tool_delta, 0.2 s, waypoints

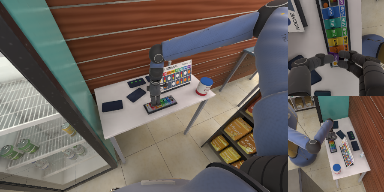R 64 637 526, -1 100 -1, 19 0 -98, 9, tips 0 -16 158, 15 16 160, -15 15 160. Base. Camera 686, 0 74 67, 100 0 0

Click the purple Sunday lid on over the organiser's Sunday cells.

R553490500501501490491t500503499i500496498m500496498 B500500500
